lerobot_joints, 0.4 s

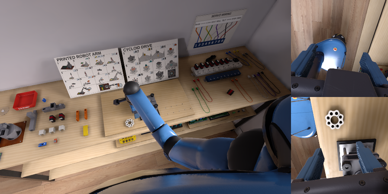R joints -21 15 92 0 -107 104, 495 -57 1000, 0 -1 -100, 99 12 0, 68. L joints 86 -2 115 0 -113 0, 102 548 1012, 0 1 -100, 100 -8 0, 94. Torso joints 845. Base. Head -15 57. Camera 98 -17 1758, 53 -14 -84, -26 -97 0
{"right_j1.pos": -21.1, "right_j2.pos": 15.0, "right_j3.pos": 91.7, "right_j4.pos": -0.4, "right_j5.pos": -106.7, "right_j6.pos": 104.2, "right_grip.pos": 72, "left_j1.pos": 86.2, "left_j2.pos": -2.0, "left_j3.pos": 115.1, "left_j4.pos": 0.0, "left_j5.pos": -112.7, "left_j6.pos": -0.5, "left_grip.pos": 100, "t1.pos": 845.0, "forward.pos": 0.0, "left.pos": 0.0, "turn_left.pos": 0.0, "pan.pos": -14.8, "tilt.pos": 56.9}

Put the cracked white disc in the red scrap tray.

{"right_j1.pos": -24.5, "right_j2.pos": 15.1, "right_j3.pos": 84.6, "right_j4.pos": -0.1, "right_j5.pos": -99.9, "right_j6.pos": 54.8, "right_grip.pos": 72, "left_j1.pos": 86.2, "left_j2.pos": -2.0, "left_j3.pos": 115.1, "left_j4.pos": 0.0, "left_j5.pos": -112.7, "left_j6.pos": -0.5, "left_grip.pos": 100, "t1.pos": 845.0, "forward.pos": 0.0, "left.pos": 0.1, "turn_left.pos": 0.0, "pan.pos": -14.8, "tilt.pos": 56.9}
